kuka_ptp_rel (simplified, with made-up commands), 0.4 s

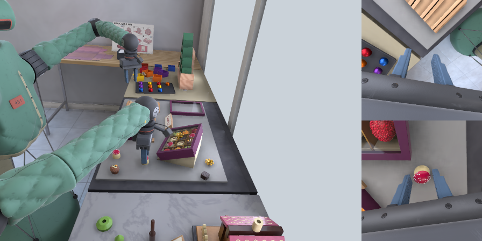R joints 94 54 -90 115 93 -92 65, 700 -244 861, 0 0 -100, -8 -100 0, 41. L joints 124 65 -111 128 -73 90 0, 579 306 960, 0 0 -100, -86 -51 0, 40. Torso joints 479. Base. Camera 745 -923 1428, 10 86 -50, 99 -6 9

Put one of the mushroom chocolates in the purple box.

R: PTP_REL {A1 0.02, A2 -0.06, A3 0.00, A4 0.01, A5 -0.20, A6 -0.06, A7 0.02}
R: GRIP(31.8)
